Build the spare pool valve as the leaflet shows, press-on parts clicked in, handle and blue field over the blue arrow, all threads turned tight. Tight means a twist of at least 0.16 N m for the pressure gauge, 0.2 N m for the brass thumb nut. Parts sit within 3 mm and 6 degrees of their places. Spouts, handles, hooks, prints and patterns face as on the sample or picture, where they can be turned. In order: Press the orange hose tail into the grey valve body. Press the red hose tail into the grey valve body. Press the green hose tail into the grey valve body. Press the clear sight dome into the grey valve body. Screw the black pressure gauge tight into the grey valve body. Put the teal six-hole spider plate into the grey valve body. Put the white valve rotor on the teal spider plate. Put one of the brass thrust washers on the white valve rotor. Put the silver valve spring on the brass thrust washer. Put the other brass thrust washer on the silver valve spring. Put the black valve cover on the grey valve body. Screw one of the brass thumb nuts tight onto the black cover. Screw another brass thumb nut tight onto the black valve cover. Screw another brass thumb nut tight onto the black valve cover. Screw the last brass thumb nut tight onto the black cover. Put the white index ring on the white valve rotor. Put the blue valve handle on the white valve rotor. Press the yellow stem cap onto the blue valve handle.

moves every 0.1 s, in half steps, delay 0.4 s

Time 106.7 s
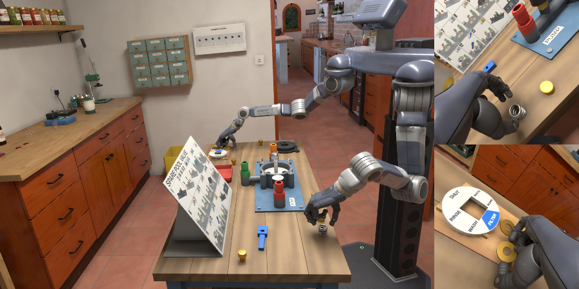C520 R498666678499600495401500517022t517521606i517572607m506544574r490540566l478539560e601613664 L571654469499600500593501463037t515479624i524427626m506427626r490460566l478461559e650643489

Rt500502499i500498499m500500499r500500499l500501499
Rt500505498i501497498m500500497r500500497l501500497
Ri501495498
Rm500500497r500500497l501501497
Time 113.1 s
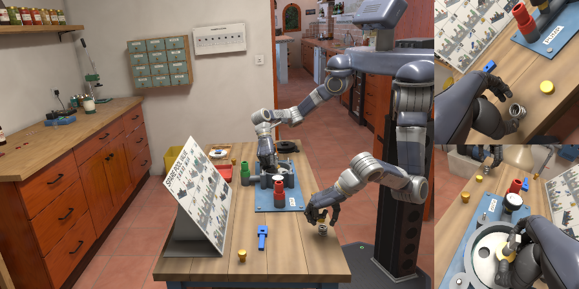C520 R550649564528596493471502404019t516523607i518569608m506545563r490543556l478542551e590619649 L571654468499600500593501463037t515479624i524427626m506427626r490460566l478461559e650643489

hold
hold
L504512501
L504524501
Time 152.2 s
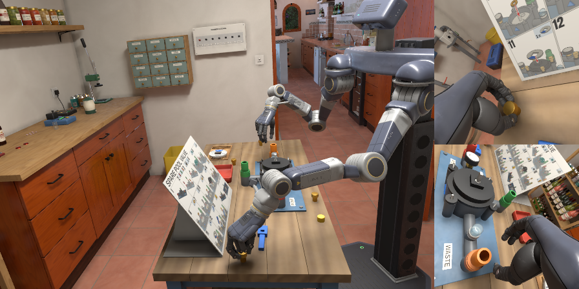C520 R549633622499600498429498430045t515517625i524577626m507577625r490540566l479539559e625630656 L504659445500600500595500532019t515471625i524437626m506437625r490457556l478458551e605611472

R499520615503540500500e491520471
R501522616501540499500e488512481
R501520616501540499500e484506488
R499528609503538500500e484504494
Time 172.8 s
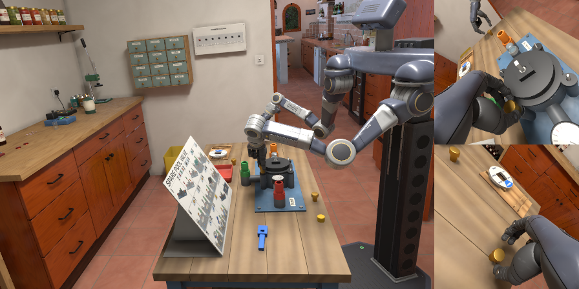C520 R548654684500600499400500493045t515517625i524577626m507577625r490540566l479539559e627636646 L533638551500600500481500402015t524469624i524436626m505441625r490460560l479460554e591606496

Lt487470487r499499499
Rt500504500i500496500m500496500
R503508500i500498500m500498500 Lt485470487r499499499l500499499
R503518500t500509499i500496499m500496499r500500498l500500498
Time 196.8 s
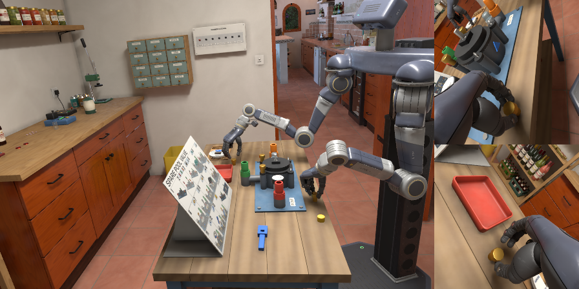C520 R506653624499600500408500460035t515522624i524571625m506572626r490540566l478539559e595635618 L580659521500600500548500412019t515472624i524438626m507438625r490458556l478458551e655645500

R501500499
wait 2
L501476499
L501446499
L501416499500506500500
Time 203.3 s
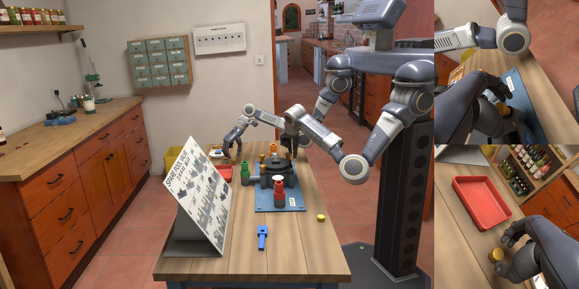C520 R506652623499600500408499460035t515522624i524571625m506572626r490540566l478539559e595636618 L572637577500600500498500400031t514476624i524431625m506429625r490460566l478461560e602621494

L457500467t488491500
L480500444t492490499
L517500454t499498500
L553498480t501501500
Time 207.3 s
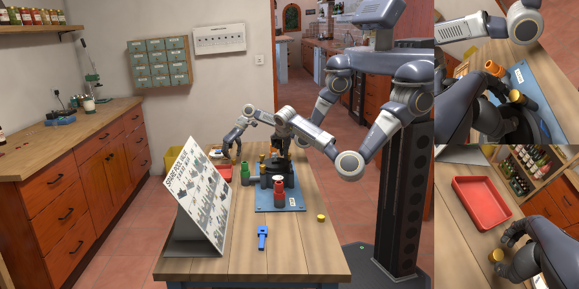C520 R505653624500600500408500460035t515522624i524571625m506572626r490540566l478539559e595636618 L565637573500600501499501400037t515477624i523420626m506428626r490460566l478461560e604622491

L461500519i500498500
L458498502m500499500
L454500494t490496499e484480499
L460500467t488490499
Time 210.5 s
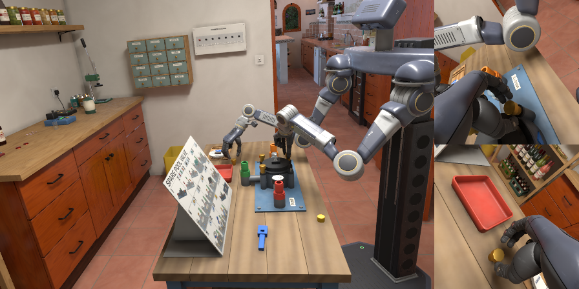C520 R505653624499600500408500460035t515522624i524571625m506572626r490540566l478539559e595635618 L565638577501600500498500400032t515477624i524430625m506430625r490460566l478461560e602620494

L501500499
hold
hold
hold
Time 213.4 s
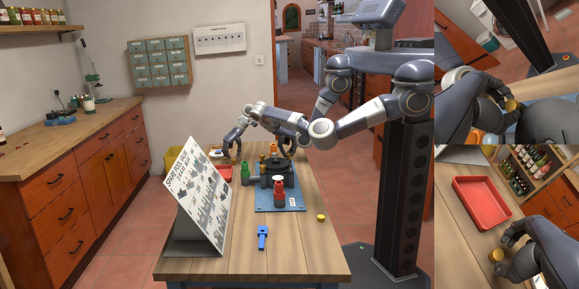C520 R506653624499600500408500460035t515522624i524571625m506572626r490540566l478539559e595636618 L565638578500600501404500474015t521469624i524434626m505443624r490459557l478459551e587598517

R499522499 Li498519493m499512495
R499516499 Lt514486495
R501504499 L494504489497498500500t513486495i496520492m499515493
R503498497 Lm499515493
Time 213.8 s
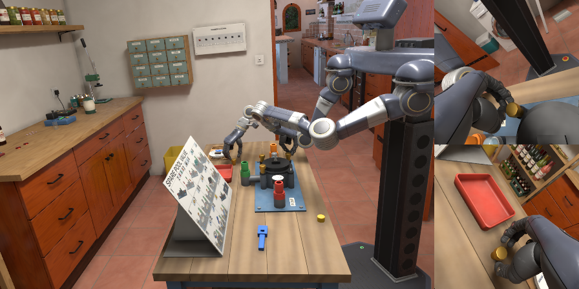C520 R506656623499600500409499460035t515522624i524571625m506572626r490540566l478539559e596636617 L567637578501600501403501475000t504451616i523442625m506444623r490457556l478458551e587598517

Li497522491
Lt513486494m501516492
hold
R500498497 Lt512485493i493521492m497517492
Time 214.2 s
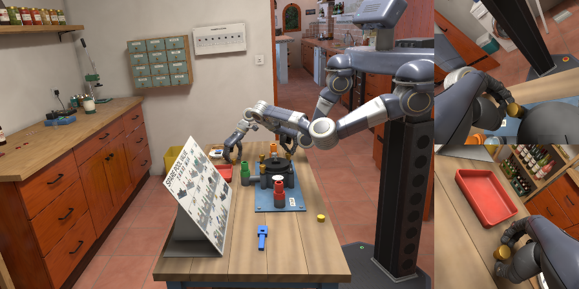C520 R506658624499600500409499460035t515522624i524571625m506572626r490540566l478539559e597637617 L567637578501600501403501475000t505449617i522441626m504443625r490457556l478458551e587598518

R498498496 Lt511485493
Lm497518491
Lt512485493
Lm502518490
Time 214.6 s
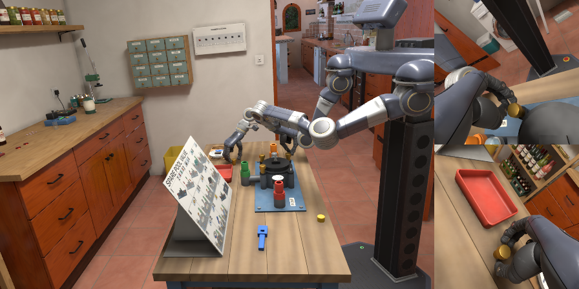C520 R506658624499600500408499460035t515522624i524571625m506572626r490540566l478539559e597637617 L567637578501600501403502475000t507448617i529444626m508443625r490457556l478458551e587598518

Lt511484492i489519492m496519490
Rt500505500i500496501m501495500 Lt510488495i490517493m495516492r499500501
Lt509505502i492505497m498505496r500502503l500500502
Rt500505500i500496500m500494500 L494492489t508524506i494490499m500490498r500501505l501503505e494486495
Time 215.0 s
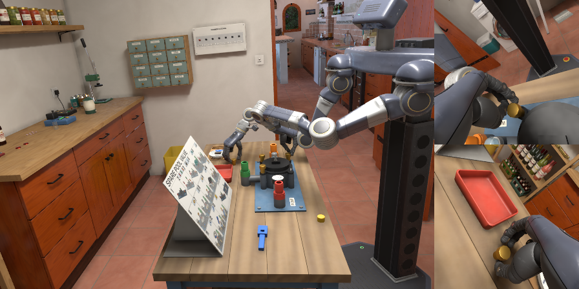C520 R506658624499600500409499460035t515522624i524571625m506572626r490540566l478539559e597636617 L567637578501600501403502475000t507447617i531445626m510443626r490457556l478458551e587598518

Rt500504500i500494500m500494500 L494470489t507531507i497483500m501486499r500502506l501503507e487470491
Rt500504500i500494500m500494500 L486448477499488501500t509535508i499485499r500501504e484462470
Rt500501500i500495500m500499500 L479440460500468500500t504518503i498490500r500500502l500500504e484460440
Rt500499500i500494500 L474450448500452500500t502505500i498498499r500500502e491470417
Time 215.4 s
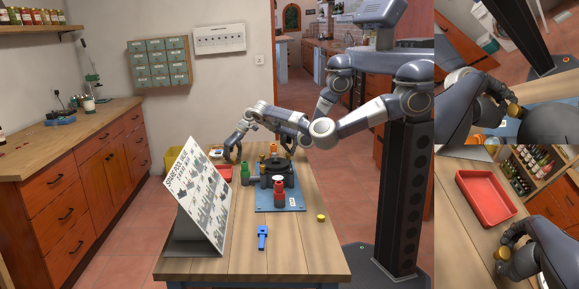C520 R506658623499600500409499460026t515526624i524568626m507567626r490540566l478539559e597636617 L567636578501600501403501475000t507449617i526441626m506441625r490459559l478459553e587597517

Rt500502500i500498500m500497499 L473470441500442500500t500498500i499501500r500500502e503494409
Rt500508498i499497499m500494498r500500499 L470484438500438500500r500500502
Rt501514497i499496498m500493498r500500497l501500497 L468490439500438500500r500500502l501500500
Rt501513497 L467490441500438500500
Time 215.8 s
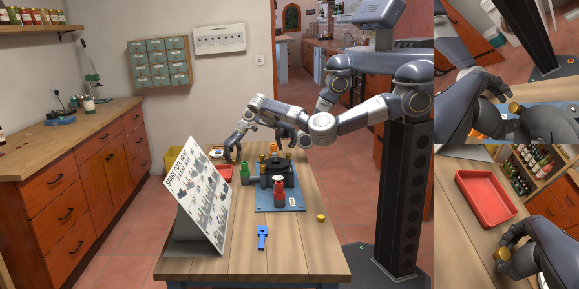C520 R506658623500600500409500460022t515526625i524562626m506564626r490540566l478539559e597637617 L561625570501600500411501455038t515481625i524427625m506429625r490459563l478461559e584589505

Ri499495498r500500497 L468492439500438500500
Ri499494498m499493497r500500497l500500498 L468492439500438500500e530514433
Rt501512497l500500498 L468492439500438500500e532510437
Rt501513497r500500497l500501498 L468490439499438501500e533518449
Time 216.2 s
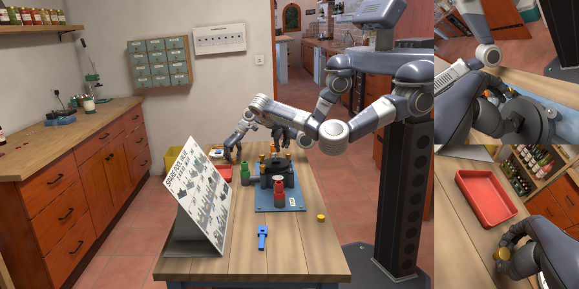C520 R506658623499600500409500460019t515528625i524561626m507563626r490540564l479539557e597637617 L554623557501600500442501419035t515478625i524428625m506429625r490459566l479461560e588593487

Rr500500497l501501498 L468490439499436501500
Rl500501498 L470490441500436500500
Rt501514496r500501497l500501498 L468490439500438500500
L468492439500438500500
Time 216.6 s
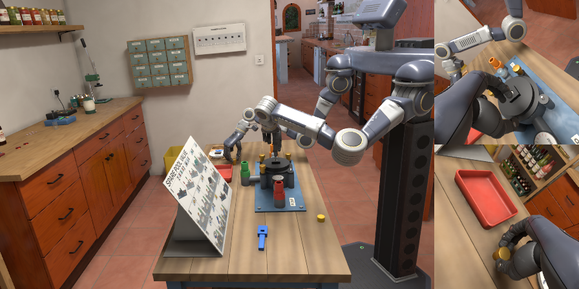C520 R506658623499600500409500460019t515528625i524561625m506562625r490540561l479540555e597637617 L546621544500600500486500401035t515478625i524428625m506429625r490459566l479461560e595596473

Rl500501498 L468492439500438500500
Ri498493498m500492497r499501499 L468490442499438501500e524496470
Rt501514496 L468490442499438501500e520490472
L468490439500438500500
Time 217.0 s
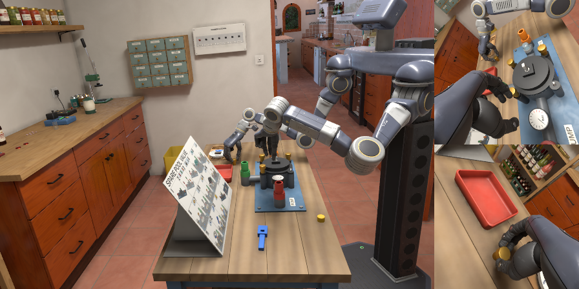C520 R506658623499600500409500460019t515528625i524561625m506562625r491541557l479541552e597637617 L539619530501600500534500406035t515478625i524428625m506429625r490459566l479461560e602600465

Rt501515496r500502499 L468492439500438500500
L467498441500438500500
L465510437499440499500
Rt501516496 L471524445497454500500
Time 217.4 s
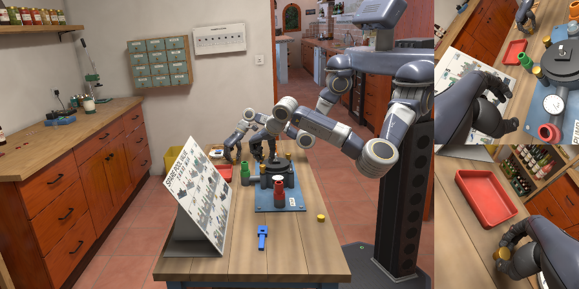C520 R506658623499600500409500460019t515528625i524561625m506562625r490542556l478542551e597637617 L531617517500600500573500432035t515478625i524428625m506429625r490459566l479461560e607599459

L482536466499474501500
L492532482500490500500
L498516493
hold
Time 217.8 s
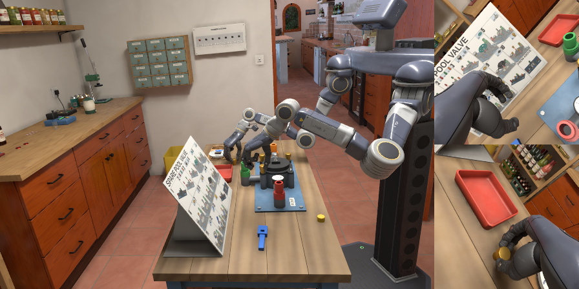C520 R506658623499600500409500460019t515528625i524561625m506562625r490543556l478542551e597637617 L524619504501600500595499468035t515478625i524428625m506429625r490459566l479461560e609599457

hold
hold
hold
hold
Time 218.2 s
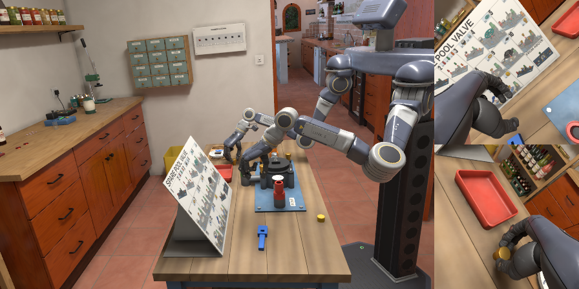C520 R506658623499600500409500460019t515528625i524561625m506563626r490543556l478542551e597637617 L522624501501600500596499473035t515478625i524428625m506429625r490459566l479461560e610601457

R504498501 L504496501
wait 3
R501474501
R501446501
R501414499500496500500
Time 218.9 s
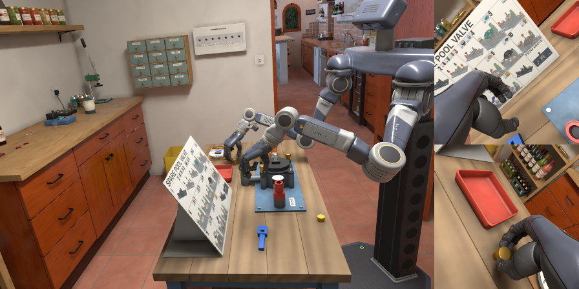C520 R506658623499600500409500460019t515528625i524561625m506563626r490543556l478542551e597637617 L523624502501600500596499472035t515478625i524428625m506429625r490459566l479461560e610601457

R501390499500490500500
R503378500500482500500t500515495i499493498
R507378495500474500500
R523388475500472500500
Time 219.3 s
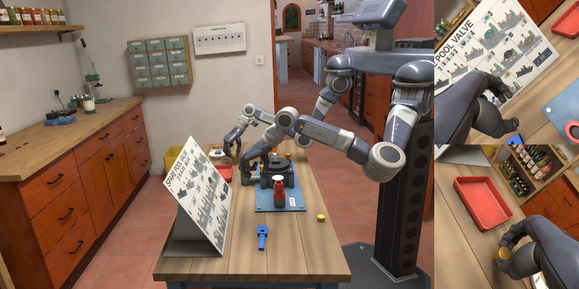C520 R506648623499600500409500459019t515528625i524561625m506563626r490543556l478542551e593634618 L523624502501600500596499472035t515478625i524428625m506429625r490459566l479461560e610601457

R540406450499472499500
R558442423499472499500
R570474407500472500500
R574492400500472500500e522522485
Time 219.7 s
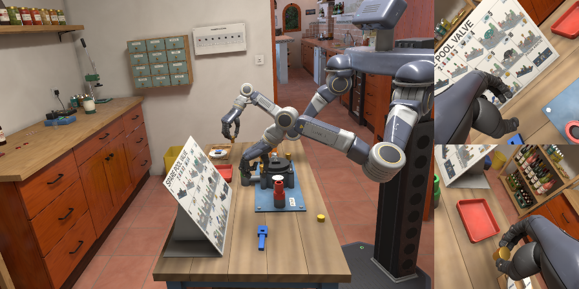C520 R509619620499600500419499441019t515528624i524561625m506563626r490543556l478542551e580624622 L523624502501600500596499472035t515478625i524428625m506429625r490459566l479461560e610601457

R575498398499472499500e526522507
R576502399499472499500e525520511
R576502399499472499500e519516503
R576502399499472499500e511510497
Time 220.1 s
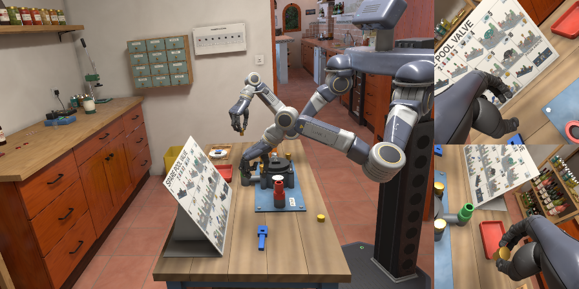C520 R522614602498600501431499427019t515528624i524561625m506563626r490543556l478542551e580625618 L523624502501600500596499472035t515478625i524428625m506429625r490459566l479461560e610601457

R576502397499472499500e505502507
R576500397499472499500e495492520
R576500399499472499500e484482524 L501498501
R575506401499472499500e479476524
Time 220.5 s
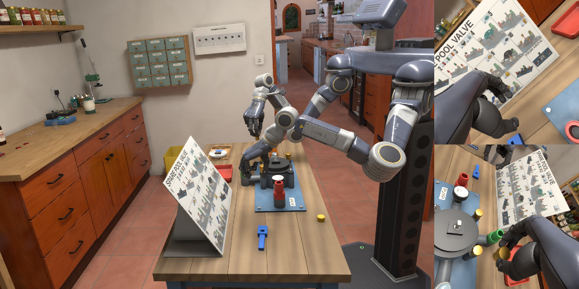C520 R538614581499600501448500414019t515528624i524561625m506563626r490543556l478542551e584628619 L523624502501600500596499472035t515478625i524428625m506429625r490459566l479461560e610601457

R571520405497474497500e484482512
R555552429497478497500e516514501
R536580454497484500500e547542496
R517576478497492500500
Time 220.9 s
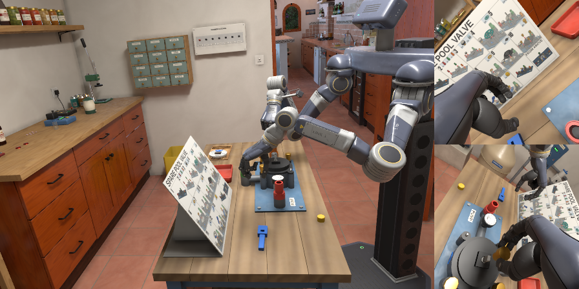C520 R554615559499600501468501405019t515528624i524561625m506563626r490543556l478542551e581624624 L523624502501600500596499472035t515478625i524428625m506429625r490459566l479461560e610601457

R505556494497496500500
R501530501
hold
hold
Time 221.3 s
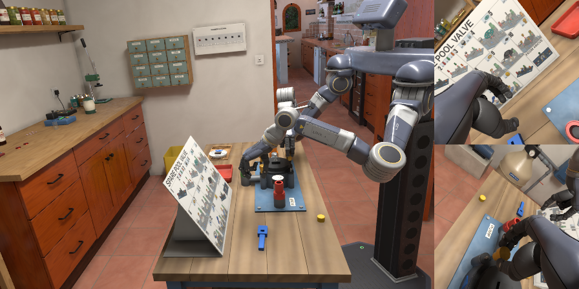C520 R563629548499600501480501402019t515528624i524561625m506563626r490543556l478542551e588630624 L523624502501600500596499472035t515478625i524428625m506429625r490459566l479461560e610601457

hold
R503502500
R503506500497500500500
R503510503
R503516503
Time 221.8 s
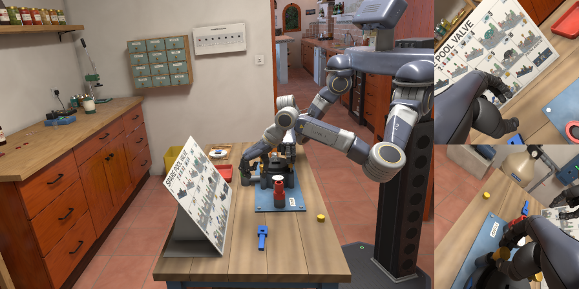C520 R563633548499600500481500402019t515528624i524561625m506563626r490543556l478542551e592632624 L523624502501600500596499472035t515478625i524428625m506429625r490459566l479461560e610601457

R501518501
R501516501
R503508500
hold
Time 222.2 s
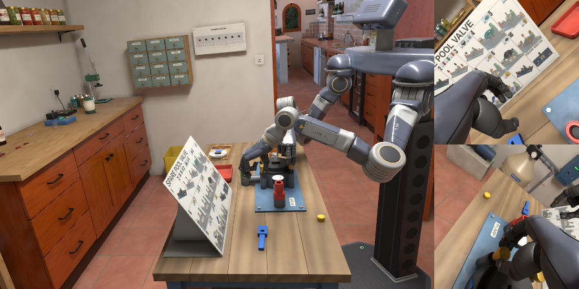C520 R563635548499600499481499402019t515528624i524561625m506563626r490543556l478542551e595634625 L523624502501600500596499472035t515478625i524428625m506429625r490459566l479461560e610601457

R500502500
hold
Rt501512498i499495499m500494498
Rt500504499i500498499m500498499
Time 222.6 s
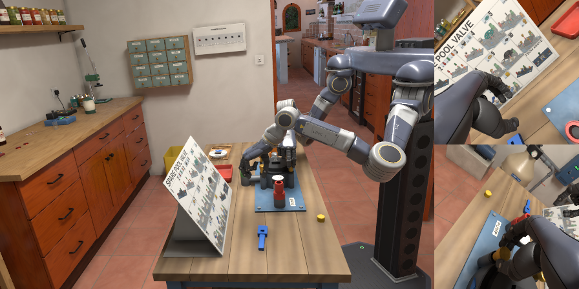C520 R563637548499600499481499402019t515528624i524561625m506562625r490543556l478542551e596635625 L523624502501600500596499472035t515478625i524428625m506429625r490459566l479461560e610601457

R501500501503500500500t500499500i500501500m500501500
R518500498t500498500i500502500m500502500
R538500496501500499500t500497500i500503500m500503500
R540500512t500496500i500505500m500504500
R524498527t500497500i500508500m500506500r500498504l500498504
R489498528t500499500l500499503
R456500519r500498507l501498506
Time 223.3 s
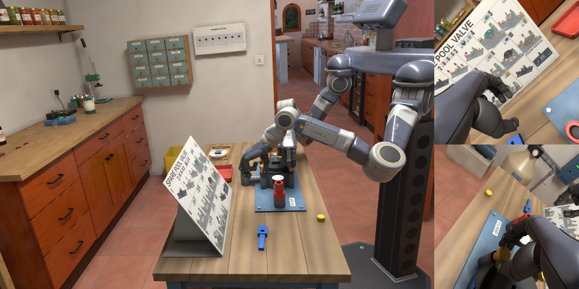C520 R565637547500600500481500402023t515526624i524562625m506565626r490543556l478542551e597636624 L523624502501600500596499472035t515478625i524428625m506429625r490459566l479461560e610601457

R434500516m499498499r500500504l500499503
R433502512m498491498r500500502l500500502
R457500483i498494499m499492498r500500502l500500502
R491498447i498492499m500498500
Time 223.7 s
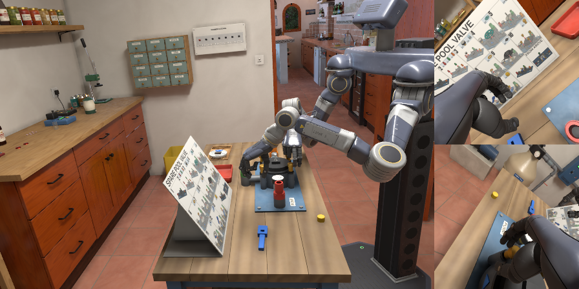C520 R568637551500600499482500402035t514523624i524570625m508576627r490541559l478540554e599637625 L523623502500600500596500472035t515478625i524428625m506429625r490459566l479461560e610601457

R521498452i500498500r500500502
R538498475m500501500r500500502l500500502e504502496
R546498487t502501500i500501500e513508501
R551500494t509504500l501500501
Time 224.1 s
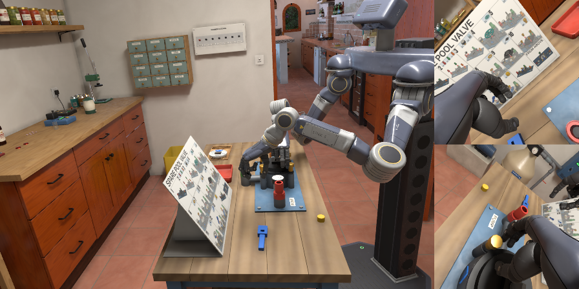C520 R557637549501600500481500402032t514523624i524571625m506569625r490541563l478540557e592633624 L522624502501600500596499472035t515478625i524428625m506429625r490459566l479461560e610601458

R552500523t514509500r500499501
R537498549t512512499
R496500547t502503500
R458500526t498499500
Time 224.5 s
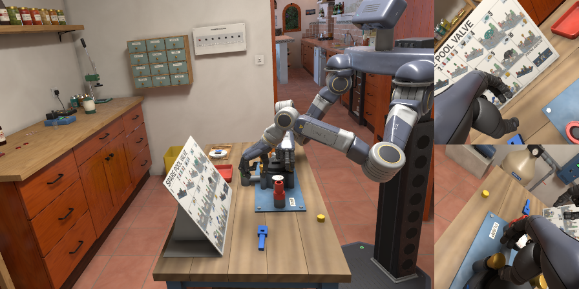C520 R563637544500600500480500402040t505515624i524570625m506570625r490541565l478539559e594634623 L522624502501600500596499472035t515478625i524428625m506429625r490459566l479461560e610601458

R436500518
R434502514t498499500m498492499
R457502483m499492498
R490500448i499493499m500498500
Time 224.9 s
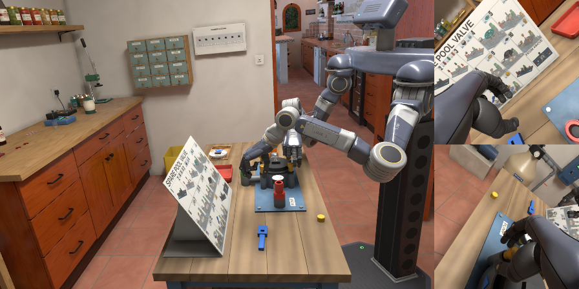C520 R568637551500600499482499402033t518525624i523570625m508575626r490540566l479539559e599636626 L523623501500600500596500473035t515478625i524428625m506429625r490459566l479461560e610601457

R521498452i500498500m500501500
R538498475
R546498487i500501500
R552498496t508504500
